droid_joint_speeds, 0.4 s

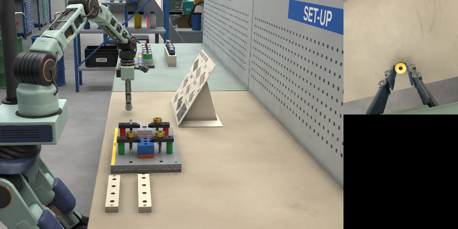R joints -66 56 -6 69 6 55 59, 320 553 47, 1 0 -100, 0 -100 0, 30. Torso joints 349. Base. Camera 347 -1526 630, 8 95 -29, 100 -8 1

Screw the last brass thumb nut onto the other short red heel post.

[0.21, -0.49, 0.12, 0.76, -0.14, -0.27, -0.66, 0.86, 0.000, 0.000, 0.000, 0.000]
